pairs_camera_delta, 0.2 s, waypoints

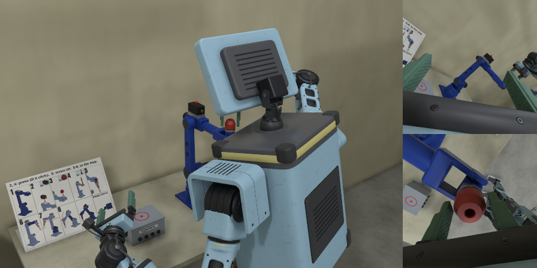R 120 -45 1734, 2 92 39, 99 3 -11, 54. L -267 220 1311, -9 -56 82, 82 -51 -26, 110. Base. Camera 1133, -1 -92 -39

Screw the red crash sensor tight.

R: position x=+0 y=+0 z=+0 rotation rx=-0.7 ry=-47.9 rz=-20.5 | L: position x=+1 y=+1 z=+0 rotation rx=-0.2 ry=+0.0 rz=+0.0 | base forward=+0 left=+0 turn_left=+0.0
